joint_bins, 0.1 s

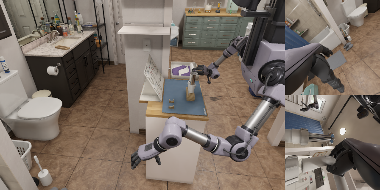R joints -56 74 82 -132 -87 149, 308 -486 222, 100 -1 -4, 4 73 68, 24, tips 15 26 124, 22 65 125, 5 65 125, -12 43 56, -28 40 51. L joints 25 25 92 25 -79 1, 592 425 179, 0 0 -100, -100 0 0, 96, tips 15 12 123, 26 -105 124, 5 -106 125, -16 -106 122, -40 -102 103. Torso joints 629. Base. Camera 522 996 919, 12 -83 -54, -99 -14 -2

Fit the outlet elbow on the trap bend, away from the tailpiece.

132 125 126 124 130 130 25 128 128 128 128 128 128 128 128 128 128 128 128 128 128 128 128 128 128 128 128 128 255 128 128 128 128 128 128 128 128 128 128 128 128 128 128 128 128 128 128 128
